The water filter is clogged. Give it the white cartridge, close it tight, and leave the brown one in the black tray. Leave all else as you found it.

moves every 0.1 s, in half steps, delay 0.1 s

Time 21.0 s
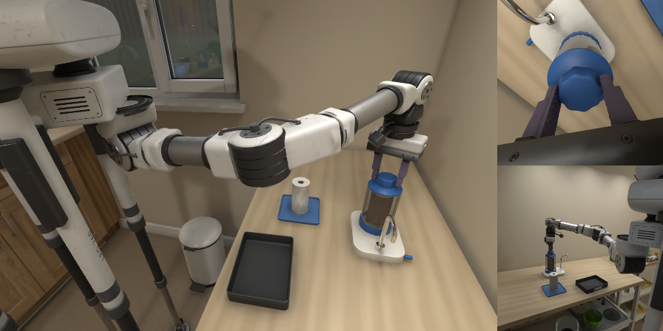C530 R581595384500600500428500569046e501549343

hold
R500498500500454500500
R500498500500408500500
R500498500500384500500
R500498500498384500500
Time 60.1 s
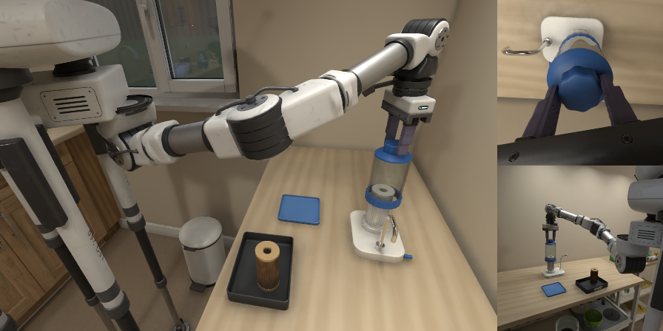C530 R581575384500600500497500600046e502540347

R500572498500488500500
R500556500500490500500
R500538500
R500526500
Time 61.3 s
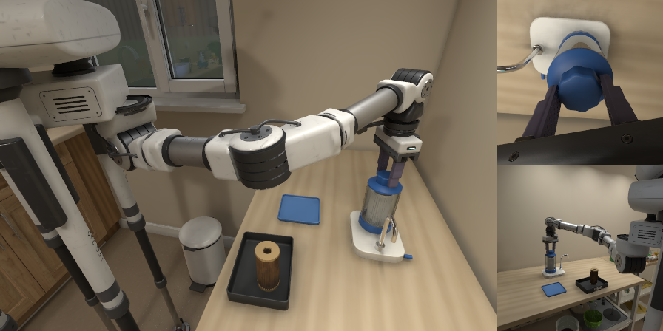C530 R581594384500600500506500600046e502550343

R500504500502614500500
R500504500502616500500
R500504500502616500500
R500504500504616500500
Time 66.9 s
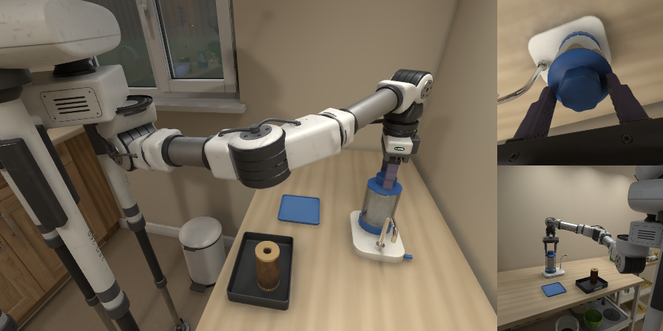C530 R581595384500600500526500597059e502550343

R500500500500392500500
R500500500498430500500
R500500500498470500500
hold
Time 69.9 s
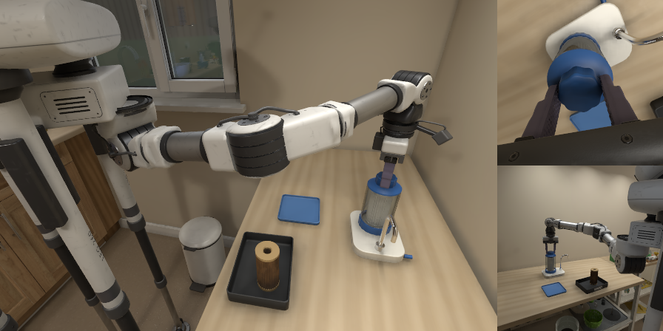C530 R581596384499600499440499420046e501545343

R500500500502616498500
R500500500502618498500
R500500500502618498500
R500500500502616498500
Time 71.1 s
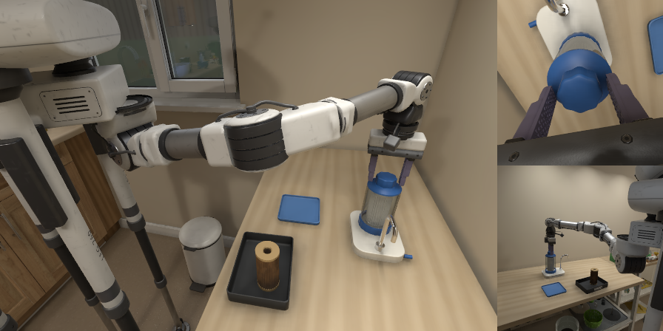C530 R581596384500600500405500531059e500543343

R500498502498388500500
R500498500498388500500
R500498500498388500500
R500500500500388500500
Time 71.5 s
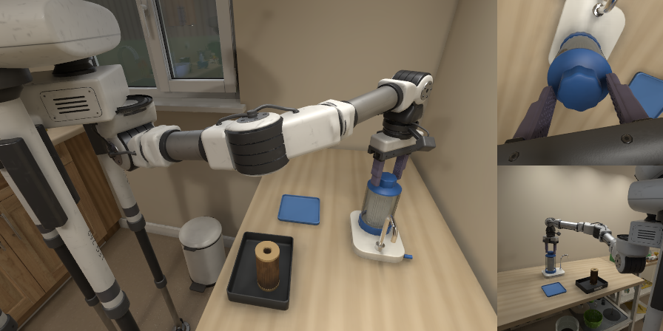C530 R581595384500600500410500456059e501544343

R500500500500388500500
R500500500500386498500
R500500500498386498500
R500502500498388500500
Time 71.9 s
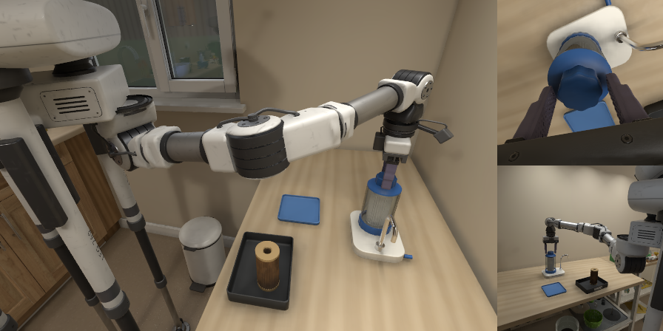C530 R581595384500600500467500406059e501546343

R500500500498388500500
R500500500500388500500
R500500500500386500500
R500500500500386500500
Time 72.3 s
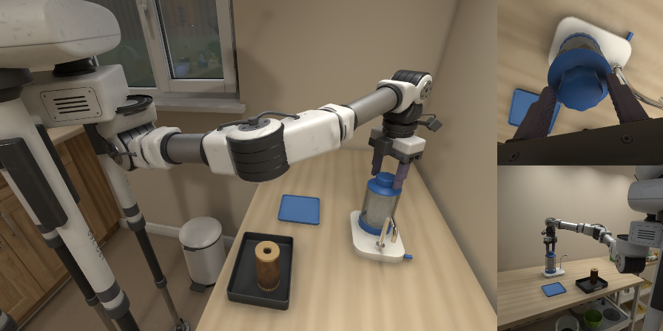C530 R581595384500600500543500410059e501547343

R500500500498388500500
R500500500498388500500
R500500500500388500500
R500500500500386500500
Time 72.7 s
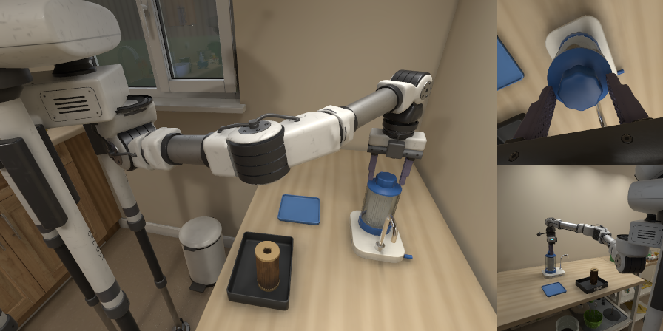C530 R581595384500600500594500466059e501548343

R500500500498388500500
R500500500498388500500
R500500500500388500500e502512500
R500502500500386500500
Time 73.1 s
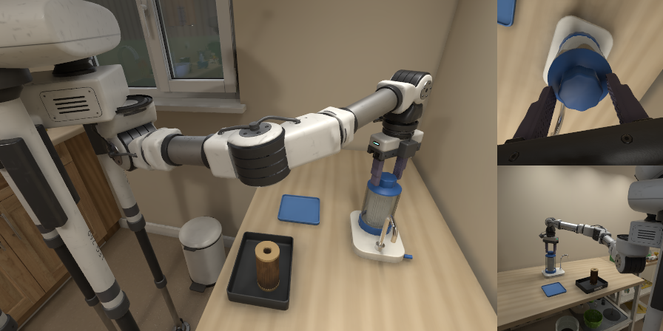C530 R581595384500600500591500542059e501549343

R500502500500386500500
R500502500498386500500
R500502500498388500475
R500502500498388500500
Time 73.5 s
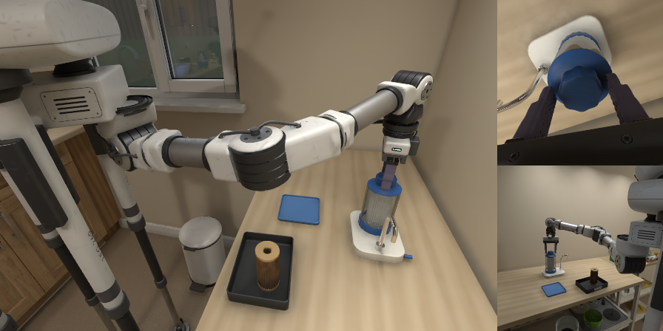C530 R581595384500600500534500594059e502550343

R500502500500394500500
R500500500500430500500
hold
hold
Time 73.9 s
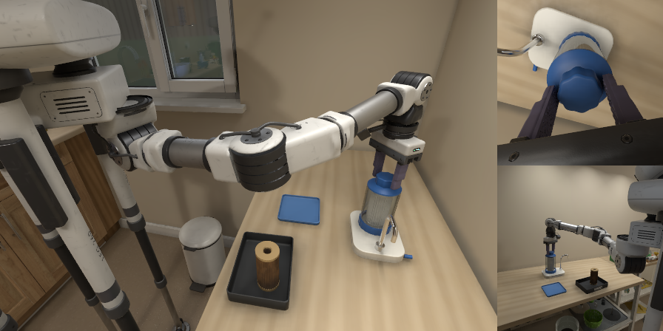C530 R581596384500600500468500595047e502551343

R500500500500500500500
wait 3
R500500500500522500500
R500502500500558500500
R500504500500590500500
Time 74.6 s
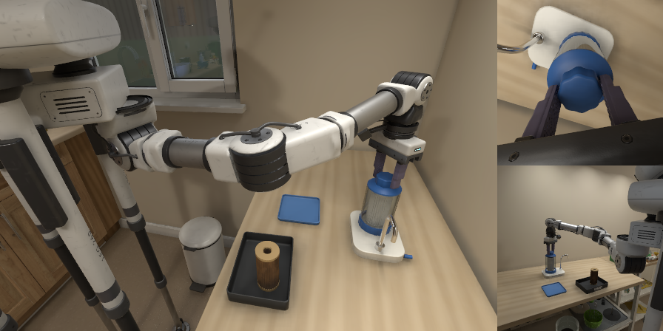C530 R581596384500600500470500595046e502551343

R500506500500602500500
R500508500500602500500
R500506500502602500500
R500506500502602500500
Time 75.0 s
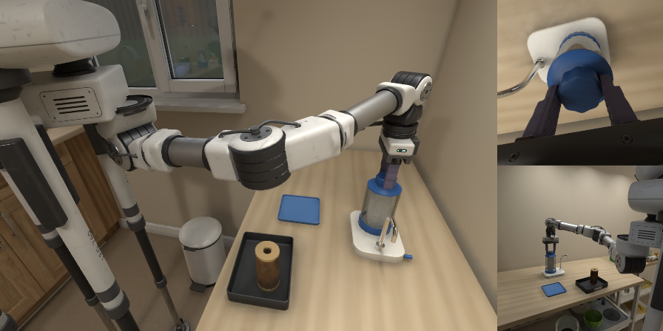C530 R581596384500600500534500594046e502550343

R500506500502604500500
R500506500502604500500
R500504500502602500500
R500504500502602498500
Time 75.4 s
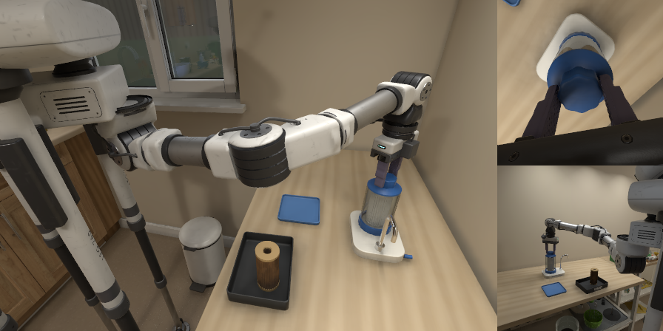C530 R581596384500600499588501548046e502549343

R500504500502602498500
R500504500502604498500
R500504500502604498500
R500506500502602498500
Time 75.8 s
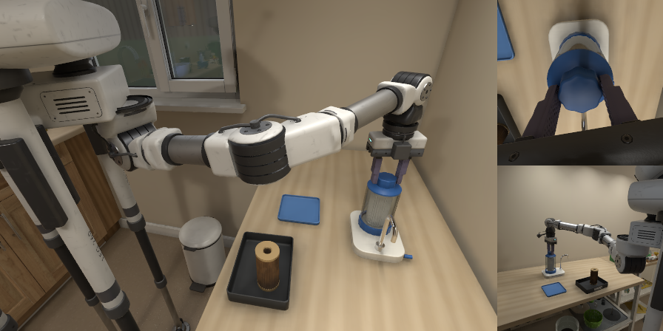C530 R581596384499600499598501480046e502548343

R500506500502602498500
R500504500502602498500
R500504500500604498500
R500504500500604500500
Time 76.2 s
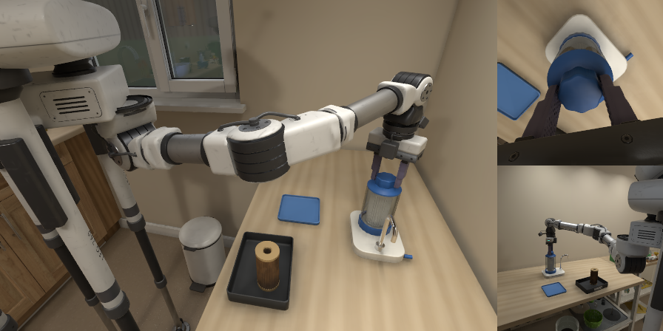C530 R581596384500600500561500421046e501547343

R500504500500602500500
R500504500500602500500
R500506500502602500500
R500506500502604500500
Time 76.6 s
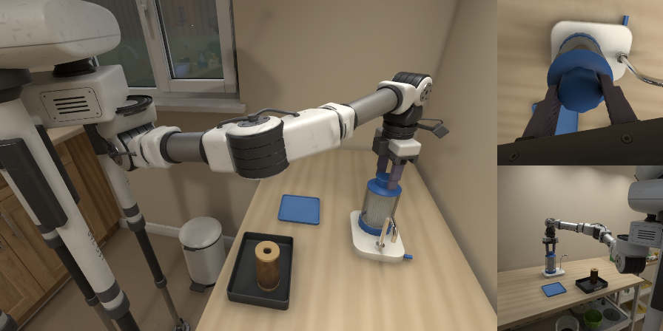C530 R581596384500600500494500400046e501545343

R500504500502604500500
R500504500502602500500
R500506500502598500500
R500504500502588498500
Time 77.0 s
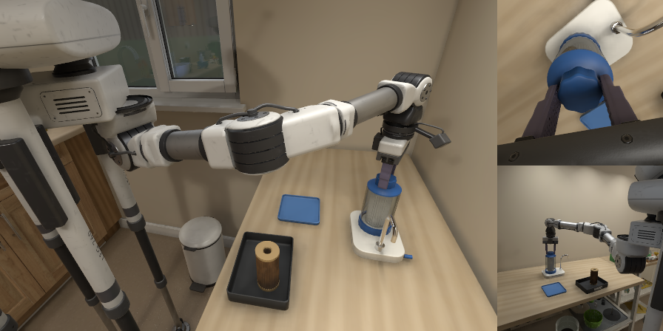C530 R581596384499600499425499434046e501543344

R500504500502574498500
R500506500502558498500
R500504500502546498500
R500504500502534498500
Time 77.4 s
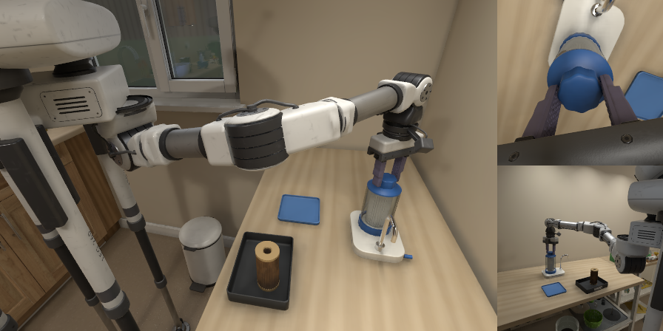C530 R581596384499600499404499472046e501542344

R500504500502524498500
R500504500502514498500
hold
hold
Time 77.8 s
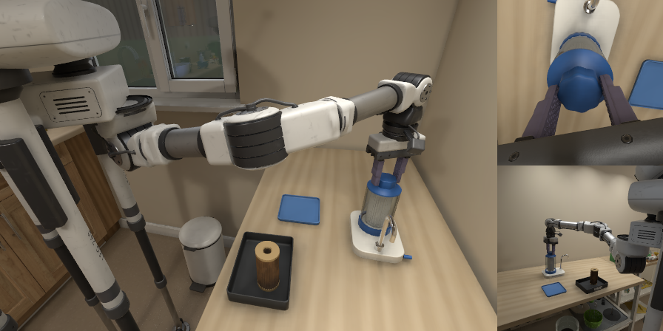C530 R581596384499600500401499487046e500542344

R502502500500508498523
hold
hold
hold
hold
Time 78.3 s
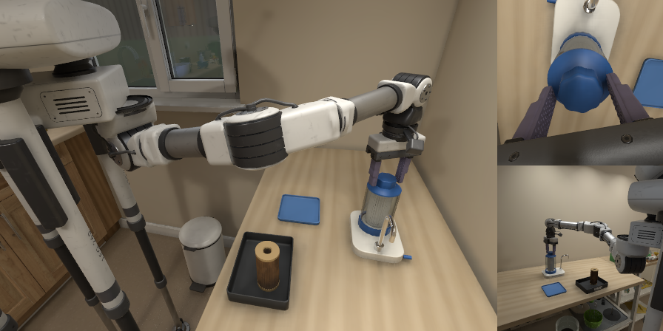C530 R581597384500600500401500489069e500542343

hold
hold
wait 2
R500476502500500500521
R496452502
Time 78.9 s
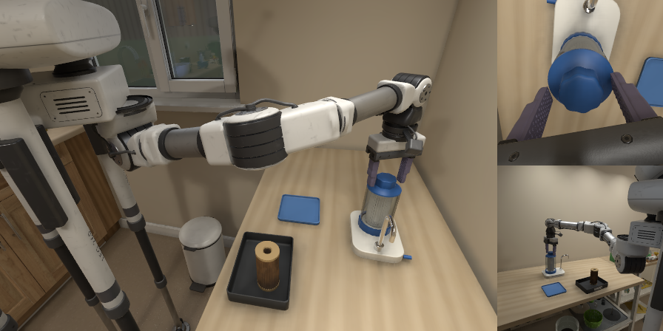C530 R581597384500600500400500490069e500542343

R482432502500500492500
R466428500500500480500
R448440499498500466500
R436458501499500456500e413476411
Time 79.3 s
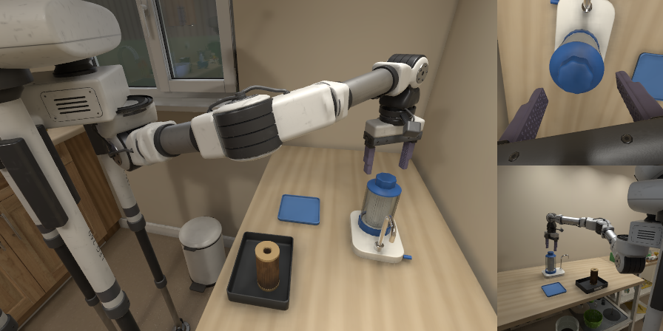C530 R578585384506600500401506490087e496535340

R428470503499500450500e407498407
R428470503499498450500e407500419
R430470503499498452500e409492435
R434472505498498458500e425508447
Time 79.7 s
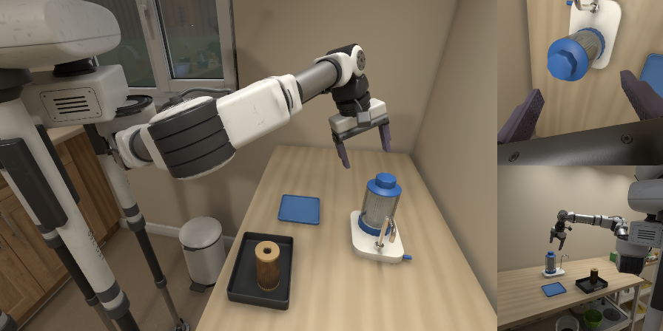C530 R564578384539592498408538490090e477532323

R448480505498500468500e450526459
R466488504500500478500e468528472
R484494502500500488500e484514486
hold
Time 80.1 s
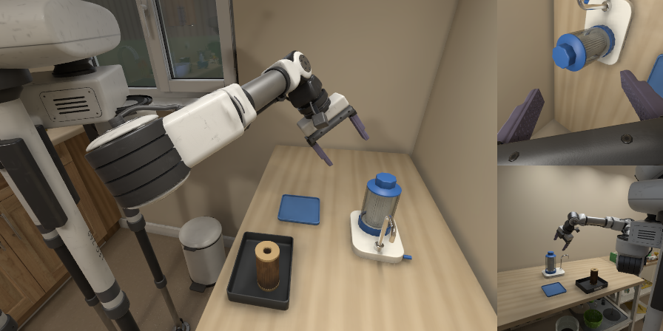C530 R554573385560580498420559489090e466534314

hold
hold
hold
hold
